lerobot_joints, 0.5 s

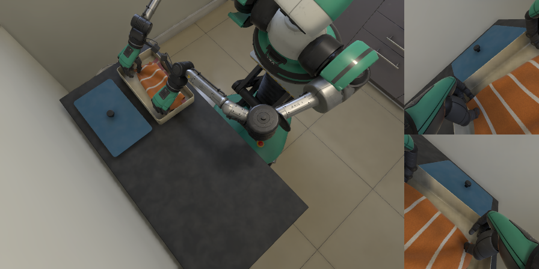R joints 94 89 -96 111 69 -44 28, 509 -397 26, -1 0 -100, 100 5 -1, 9, tips 15 29 125, 15 64 126, 6 43 74, -10 40 66, -22 39 59. L joints 92 -6 -93 78 45 -82 86, 509 -184 28, -1 0 -100, -100 5 1, 10, tips 15 -29 124, 16 -64 126, 7 -43 74, -10 -40 66, -21 -39 59. Torso joints 188. Base. Camera 675 260 936, -22 -26 -94, -78 63 1
{"right_j1.pos": 94.4, "right_j2.pos": 89.0, "right_j3.pos": -96.3, "right_j4.pos": 110.9, "right_j5.pos": 68.6, "right_j6.pos": -44.1, "right_j7.pos": 28.2, "right_grip.pos": 10, "right_thumb_x.pos": 14.9, "right_thumb_y.pos": 29.4, "right_thumb_z.pos": 124.6, "right_index_x.pos": 15.0, "right_index_y.pos": 64.3, "right_index_z.pos": 125.8, "right_middle_x.pos": 6.4, "right_middle_y.pos": 43.4, "right_middle_z.pos": 74.1, "right_ring_x.pos": -9.7, "right_ring_y.pos": 40.2, "right_ring_z.pos": 65.9, "right_little_x.pos": -21.8, "right_little_y.pos": 39.4, "right_little_z.pos": 58.7, "left_j1.pos": 91.7, "left_j2.pos": -6.4, "left_j3.pos": -93.2, "left_j4.pos": 77.9, "left_j5.pos": 44.6, "left_j6.pos": -82.2, "left_j7.pos": 86.2, "left_grip.pos": 10, "left_thumb_x.pos": 15.1, "left_thumb_y.pos": -29.1, "left_thumb_z.pos": 124.4, "left_index_x.pos": 15.6, "left_index_y.pos": -64.5, "left_index_z.pos": 125.8, "left_middle_x.pos": 6.7, "left_middle_y.pos": -43.0, "left_middle_z.pos": 73.9, "left_ring_x.pos": -9.9, "left_ring_y.pos": -40.1, "left_ring_z.pos": 66.2, "left_little_x.pos": -21.0, "left_little_y.pos": -39.2, "left_little_z.pos": 59.4, "t1.pos": 188.0, "forward.pos": 0.0, "left.pos": 0.0, "turn_left.pos": 0.0}

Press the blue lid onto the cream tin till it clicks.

{"right_j1.pos": 99.3, "right_j2.pos": 85.5, "right_j3.pos": -89.3, "right_j4.pos": 108.7, "right_j5.pos": 74.9, "right_j6.pos": -54.8, "right_j7.pos": 25.2, "right_grip.pos": 18, "right_thumb_x.pos": 14.9, "right_thumb_y.pos": 24.4, "right_thumb_z.pos": 124.2, "right_index_x.pos": 15.1, "right_index_y.pos": 68.1, "right_index_z.pos": 125.4, "right_middle_x.pos": 6.2, "right_middle_y.pos": 43.6, "right_middle_z.pos": 73.4, "right_ring_x.pos": -9.7, "right_ring_y.pos": 40.5, "right_ring_z.pos": 65.8, "right_little_x.pos": -21.6, "right_little_y.pos": 39.4, "right_little_z.pos": 58.8, "left_j1.pos": 97.9, "left_j2.pos": -3.7, "left_j3.pos": -87.4, "left_j4.pos": 82.6, "left_j5.pos": 49.8, "left_j6.pos": -87.6, "left_j7.pos": 83.4, "left_grip.pos": 17, "left_thumb_x.pos": 15.0, "left_thumb_y.pos": -24.1, "left_thumb_z.pos": 124.4, "left_index_x.pos": 14.6, "left_index_y.pos": -69.7, "left_index_z.pos": 125.8, "left_middle_x.pos": 6.7, "left_middle_y.pos": -43.1, "left_middle_z.pos": 74.1, "left_ring_x.pos": -10.0, "left_ring_y.pos": -40.3, "left_ring_z.pos": 65.3, "left_little_x.pos": -20.7, "left_little_y.pos": -39.2, "left_little_z.pos": 59.6, "t1.pos": 188.2, "forward.pos": -0.1, "left.pos": 0.1, "turn_left.pos": 0.0}
